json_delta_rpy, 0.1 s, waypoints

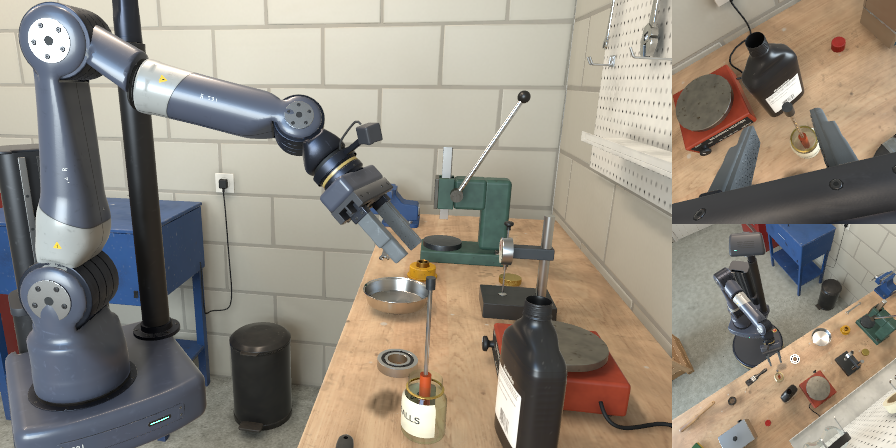R 422 372 277, 63 36 -69, 49 -87 -1, 50. Camera 926 -81 494, -80 54 -27, 56 83 0

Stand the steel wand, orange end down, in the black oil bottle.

{"arm": {"position": {"x": 0.0, "y": 1.2, "z": -0.5}, "rotation": {"roll": 0.1, "pitch": 0.1, "yaw": 0.0}, "grip": 0.29}}
